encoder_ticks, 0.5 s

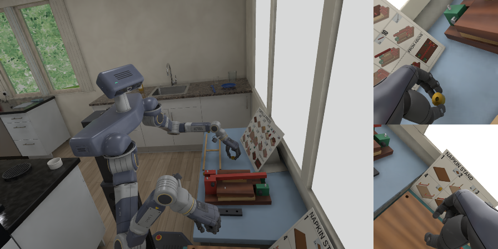R joints 73 45 -41 115 55 -105 -6, 414 -358 242, 0 0 -100, 99 17 0, 18, tips 15 24 125, 16 69 125, 7 44 74, -10 40 66, -22 39 59. L joints 72 51 -83 84 58 -56 -12, 530 327 51, 0 0 -100, -95 32 0, 18, tips 15 -31 124, 24 -65 125, 6 -63 125, -10 -42 56, -22 -42 51. Torso joints 658. Base. Camera 487 -846 887, -18 88 -43, 98 13 -13
2878,2564,1582,3358,2670,854,1977,18,15,24,125,16,69,125,7,44,74,-10,40,66,-22,39,59,2870,2626,1108,3002,2705,1416,1908,18,15,-31,124,24,-65,125,6,-63,125,-10,-42,56,-22,-42,51,658,0,0,2048

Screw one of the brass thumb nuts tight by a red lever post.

2879,2564,1582,3358,2670,854,1976,18,15,23,125,16,69,125,7,44,74,-10,40,66,-21,39,59,2881,2620,1101,3082,2663,1378,1977,4,16,-41,121,23,-60,124,6,-59,123,-10,-43,56,-21,-42,51,658,0,0,2048
